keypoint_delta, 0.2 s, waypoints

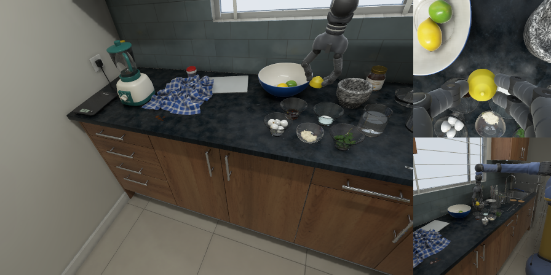R 385 483 829, -11 99 3, 86 11 -49, 36, tips 0 -31 176, 15 27 178, -15 28 178. Camera 641, -9 66 74, 99 14 0

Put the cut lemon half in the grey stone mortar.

R507500502515502492490498507t500506499i500494499m500494499
